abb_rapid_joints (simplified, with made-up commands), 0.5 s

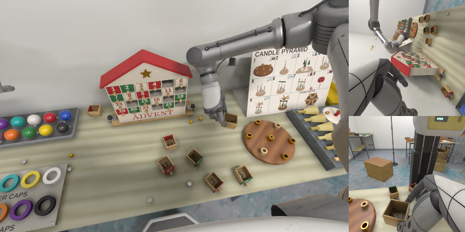R joints 84 52 -98 103 127 -93 -85, 463 -268 144, -22 -47 -85, -90 44 -1, 25, tips 14 21 134, 17 76 135, 7 49 68, -11 47 60. L joints 101 110 -123 113 -16 36 37, 537 398 340, 68 -10 -72, 12 99 -3, 34, tips 13 -16 134, 16 -85 136, 7 -47 80, -11 -43 71. Torso joints 748. Base. Camera 128 -12 658, 59 -11 -80, -18 -98 0
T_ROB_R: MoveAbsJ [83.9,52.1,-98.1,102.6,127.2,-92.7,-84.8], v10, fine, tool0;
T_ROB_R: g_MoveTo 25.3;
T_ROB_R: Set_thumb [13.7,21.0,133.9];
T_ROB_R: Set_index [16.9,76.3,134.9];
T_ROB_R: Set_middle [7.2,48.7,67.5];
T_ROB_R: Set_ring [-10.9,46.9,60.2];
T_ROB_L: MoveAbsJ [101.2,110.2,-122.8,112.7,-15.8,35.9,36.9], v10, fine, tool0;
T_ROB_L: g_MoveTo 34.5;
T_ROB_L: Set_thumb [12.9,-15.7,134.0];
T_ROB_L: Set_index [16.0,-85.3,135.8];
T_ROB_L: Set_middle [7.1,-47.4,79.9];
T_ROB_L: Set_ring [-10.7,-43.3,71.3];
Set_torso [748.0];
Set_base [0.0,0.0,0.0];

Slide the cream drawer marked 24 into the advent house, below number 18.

T_ROB_R: MoveAbsJ [88.2,45.2,-98.7,114.1,116.6,-99.0,-95.6], v100, fine, tool0;
T_ROB_R: g_MoveTo 10.1;
T_ROB_R: Set_thumb [14.8,36.0,131.7];
T_ROB_R: Set_index [17.5,63.8,132.1];
T_ROB_R: Set_middle [7.2,48.4,67.8];
T_ROB_R: Set_ring [-10.9,47.0,60.2];
T_ROB_L: MoveAbsJ [101.1,110.1,-122.8,112.8,-15.7,35.8,36.8], v10, fine, tool0;
T_ROB_L: g_MoveTo 34.6;
T_ROB_L: Set_thumb [13.1,-15.4,134.0];
T_ROB_L: Set_middle [7.1,-47.4,80.0];
T_ROB_L: Set_ring [-10.3,-43.9,71.3];
